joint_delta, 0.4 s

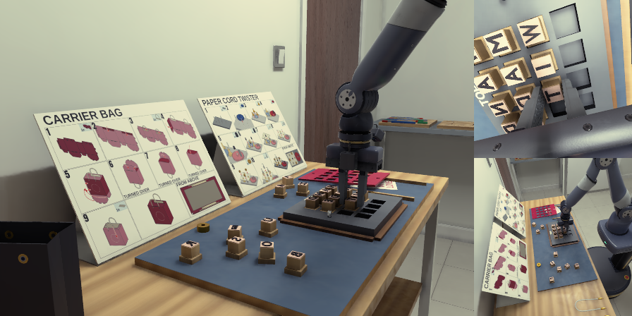R joints 14 39 106 -1 35 77, 427 -90 56, 1 -1 -100, -100 1 -1, 28. Torso joints 511. Base. Camera 154 784 337, 54 -82 -20, -84 -55 -1

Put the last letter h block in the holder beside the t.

R499461497500543500500 B500500500
